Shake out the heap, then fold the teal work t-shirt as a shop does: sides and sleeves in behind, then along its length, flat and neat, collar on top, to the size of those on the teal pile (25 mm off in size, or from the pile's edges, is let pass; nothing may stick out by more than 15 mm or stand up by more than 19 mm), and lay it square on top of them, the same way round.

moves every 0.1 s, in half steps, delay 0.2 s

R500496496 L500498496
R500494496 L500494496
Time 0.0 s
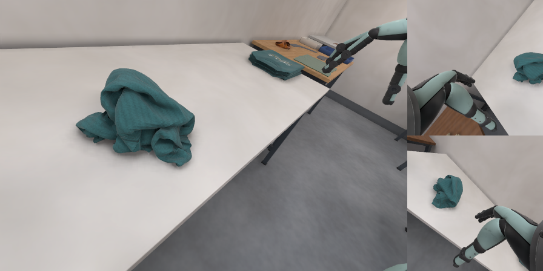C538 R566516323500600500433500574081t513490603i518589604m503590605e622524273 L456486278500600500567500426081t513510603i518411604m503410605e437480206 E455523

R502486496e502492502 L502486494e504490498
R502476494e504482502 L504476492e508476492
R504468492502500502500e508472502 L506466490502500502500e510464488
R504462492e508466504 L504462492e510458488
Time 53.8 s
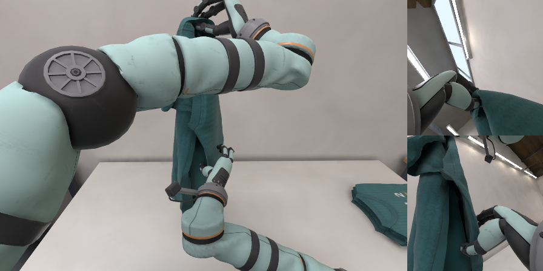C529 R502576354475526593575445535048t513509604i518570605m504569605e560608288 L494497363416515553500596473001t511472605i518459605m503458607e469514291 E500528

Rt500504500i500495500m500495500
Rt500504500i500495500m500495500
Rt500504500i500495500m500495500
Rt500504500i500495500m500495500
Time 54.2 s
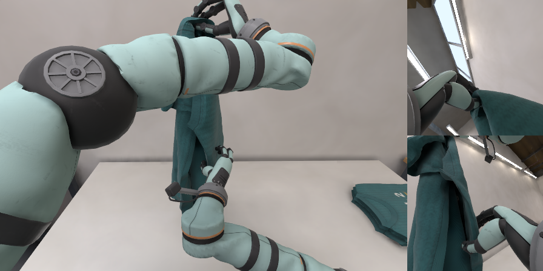C529 R502576354475526593575445535037t513514604i518564605m504563605e560608288 L494497363416515553500596473001t511472605i518459605m503458607e469514291 E500528

Rt500504500i500495500m500495500
Rt500504500i500494500m500495500
Rt500504500i500494500m500495500
Rt500504500i500494500m500495500
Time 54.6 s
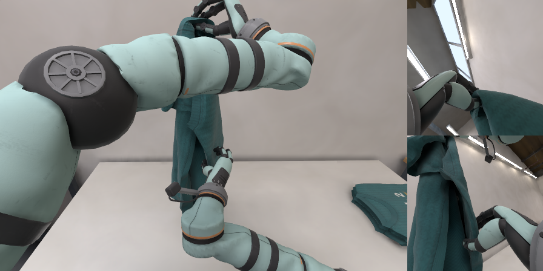C529 R502576354475526593575445535025t513519604i517558605m504556605e560608288 L494497363416515553500596473001t511472605i518459605m503458607e469514291 E500528

Rt499504500i500494500m500495500
Rt499505500i500494500m500495500
Rt500505500i500494500m500495500
Rt500505500i500494500m500495500
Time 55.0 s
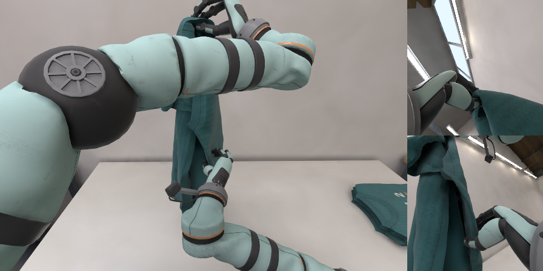C529 R502576354475526593575445535015t513523605i517550606m504551605e560608288 L494497363416515553500596473001t511472605i518459605m503458607e469514291 E500528

Rt500505500i500494500m500495500
Rt500505500i500493499m500495500
Rt500505500i500493498m500495500
Rt500505500m500494500
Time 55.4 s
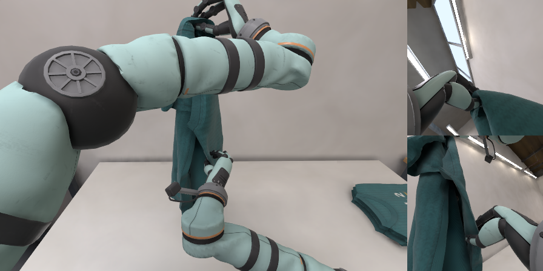C529 R502576354475526593575445535003t513529605i518544606m504545606e560608288 L494497363416515553500596473001t511472605i518459605m503458607e469514291 E500528

Rt500507500
Rt501510497i499494498m500497498
Rt502522491i498486493m500493495
Rt504532484i497480489m501489493
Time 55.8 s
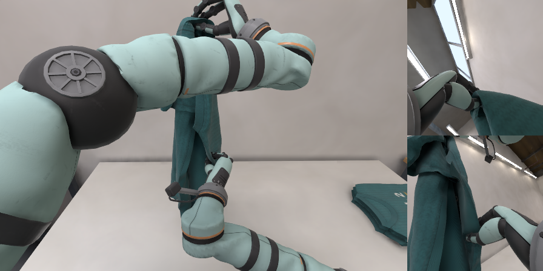C529 R502576354475526593575445535000t512529606i518541605m504541607e560608288 L494497363416515553500596473001t511472605i518459605m503458607e469514291 E500528

Rt505533483i497479488m501489494
hold
hold
hold
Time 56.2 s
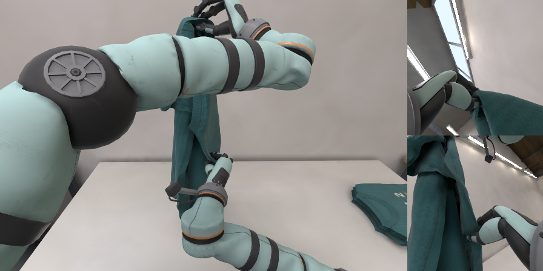C529 R502576354475526593575445535000t512532605i518540605m503539605e560608288 L494497363416515553500596473001t511472605i518459605m503458607e469514291 E500528

Rt505531484
hold
hold
hold
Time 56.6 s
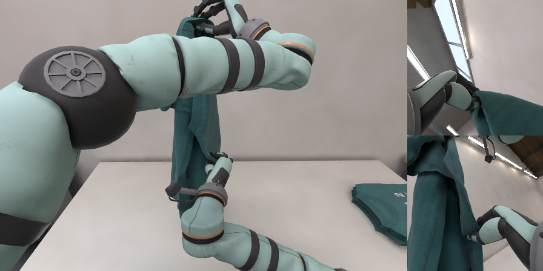C529 R502576354475526593575445535000t511533605i518540605m504540605e560608288 L494497363416515553500596473001t511472605i518459605m503458607e469514291 E500528

hold
hold
hold
hold
hold
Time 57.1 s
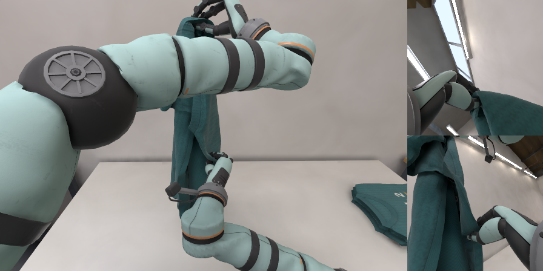C529 R502576354475526593575445535000t511533605i518540605m504540606e560608288 L494497363416515553500596473001t511472605i518459605m503458607e469514291 E500528

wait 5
R512490503500500496500 L492494492500502494500
R528480510499496488500 L485492487501506486500
R543468516495494482500e557468521 L479490485501508478500
R555458521493492478500e569456524 L475488483501510474500
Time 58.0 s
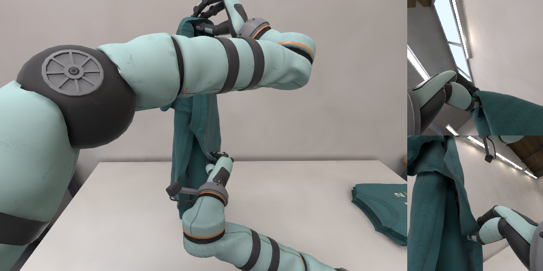C529 R504575355476527593574443536000t511533605i518540605m504540606e564606289 L494497363418517554502596473001t511472605i518459605m503458607e466513291 E500528

R557450519493492476500e573450520 L473486483502512472500
R553448515495492474500 L473486483502512472500
R550444509495492476500 L471486482500512472500
R546442503493492476500 L473486486497514474500
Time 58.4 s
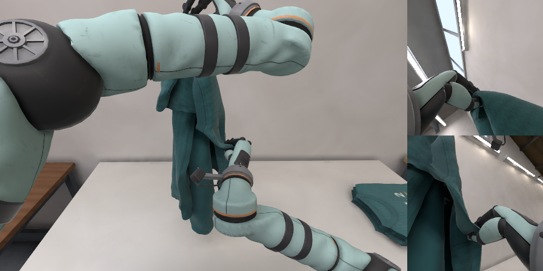C529 R516566359476536590561433543000t511533605i518540605m504540606e579596292 L488495360428533561519594472001t511472605i518459605m503458607e457508291 E500528

R542438498491492477500e552442509 L473484488493518482500
R540436498491494479500e548438509 L473482488489520487500
R538432496491494479500e540438506 L474480491489522489500
R538428496489494479500e534436504 L474478491488524491500
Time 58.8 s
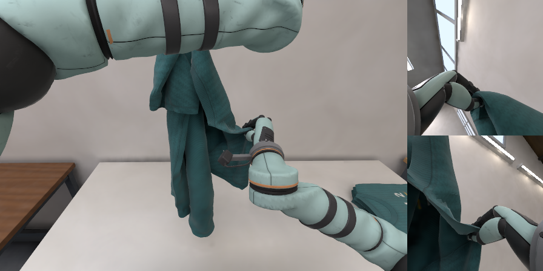C529 R526554359477546586546427551000t511533605i518540605m504540606e591584294 L483493359442547567529588464001t511472605i518459605m503458607e446503290 E500528

R536424496489494479500e530432504 L476478491488526491500
R532422496491494479500e526430501 L476480491488526491500
R530422496491494479500e522432499 L476484491486524491500
R528422498491496479500m501488493e518432499 L478486493487524489500
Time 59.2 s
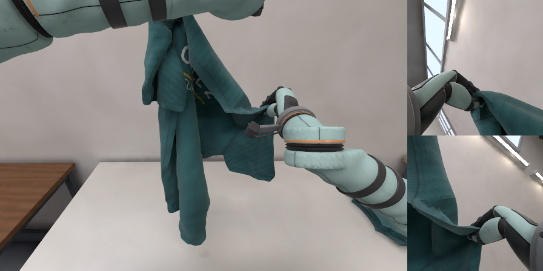C529 R534541358481555581533426558000t511533605i518540605m504540606e597573294 L480490358457555571527583452001t511472605i518459605m503458607e436501289 E500528

R526426497489494481500 L480492493486526491500
R526424495487492483500 L480494491486526495500t505466483
R524424495487492483500 L482496491484526495500
R522424493489492483500 L482498491484526495500
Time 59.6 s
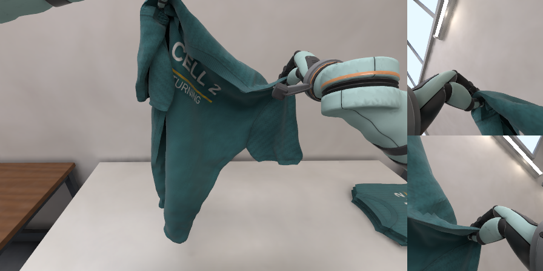C529 R541525358486564575520427566000t510533605i518540605m503540606e601558293 L476488357474565572521576439001t511472605i518459605m503458607e425502288 E500528

R520424493489490483500 L484502491484526495500
R518424493487490485500 L485502489484526497500
R516422493487492485500 L484504491484528497500
R514424493489492485500 L486506491484526495500
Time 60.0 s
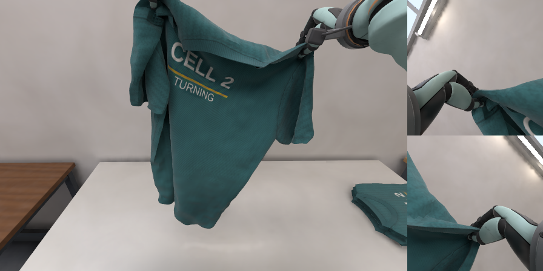C529 R547507357490575566504434575000t510534604i518540605m503540606e600540292 L473489356491575566508567426001t511472605i518459605m503458607e414505287 E500528

R510438493491494487500 L488506493488520497500
R506456492495496490500 L492504494492514498500
R504476494 L496500494494508498500
L500498496
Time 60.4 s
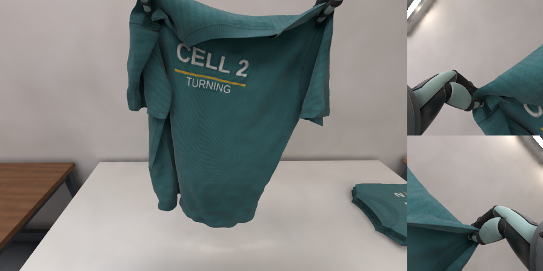C529 R551493355494581558494442581000t510534604i518540605m503540606e595529292 L471491355503581559495559419001t512472605i518459605m503458607e408508286 E500528

R500498498500500500500
R500498498
hold
hold
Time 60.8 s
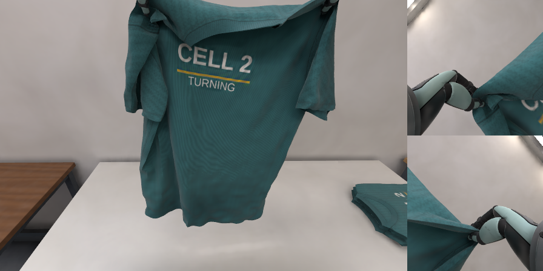C529 R551492355495582557493443582000t510534604i518540605m503540606e595528292 L471491355505582557493557418001t512472605i518459605m503459607e408508286 E500528

hold
E500496
E500488
E500482
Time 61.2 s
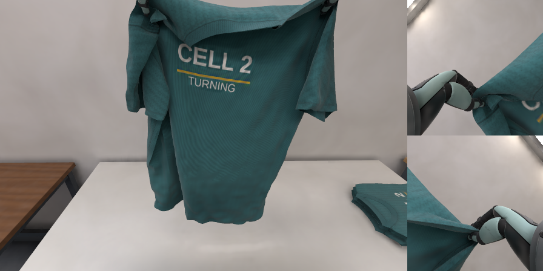C529 R551492355495582557493443582000t510534604i518540605m503540606e595528292 L471491355505582557493557418001t512472605i518459605m503459607e408508286 E500528

E500485
hold
hold
hold
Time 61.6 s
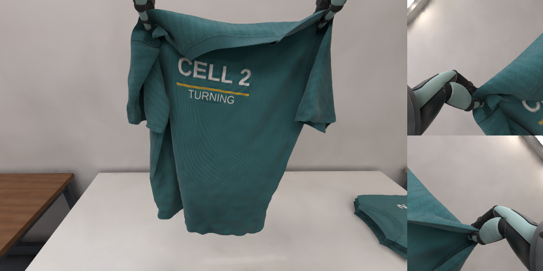C526 R551493355495582557493442582000t510534604i518540605m503540606e595529292 L471493354505582557493557418001t512472605i518459605m503459607e408509286 E500525

hold
hold
hold
hold
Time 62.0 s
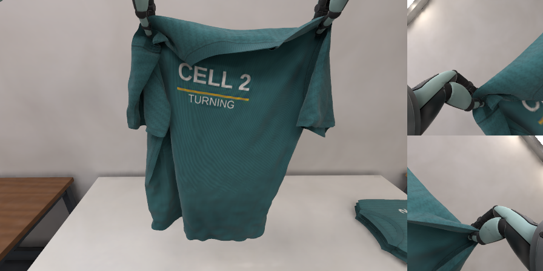C525 R551493355495582557493442582000t510534604i518540605m503540606e595530292 L471493354505582557493557418001t512472605i518459605m503459607e408510286 E500524

hold
hold
hold
Li497520489
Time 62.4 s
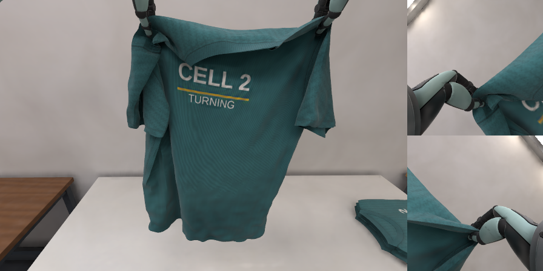C525 R551493355495582557493442582000t510534604i518540605m503540606e595530292 L471493354505582557493557418001t512472605i518459605m503459607e408510286 E500524

hold
hold
hold
hold
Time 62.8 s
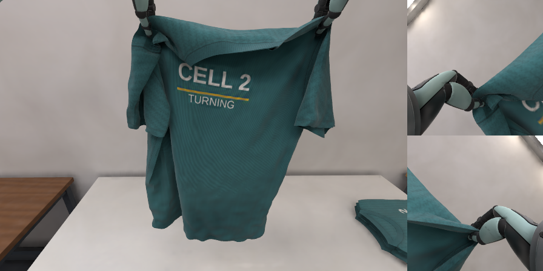C525 R551493355495582557493442582000t510534604i518540605m503540606e595530292 L471493354505582557493557418001t512472605i518459605m503459607e408510286 E500524

hold
hold
hold
hold
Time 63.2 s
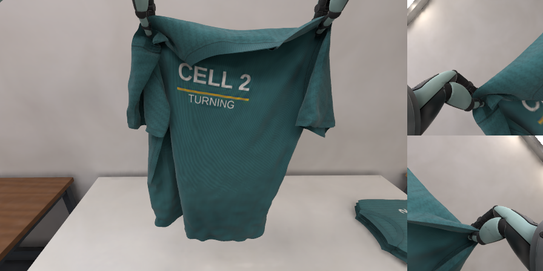C525 R551493355495582557493442582000t510534604i518540605m503540606e595530292 L471493354505582557493557418001t512472605i518459605m503459607e408510286 E500524

hold
hold
hold
hold
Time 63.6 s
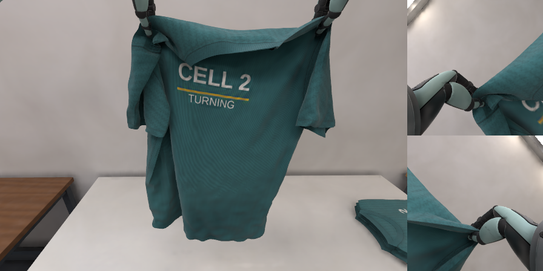C525 R551493355495582557493442582000t510534604i518540605m503540606e595530292 L471493354505582557493557418001t512472605i518459605m503459607e408510286 E500524

hold
hold
hold
hold
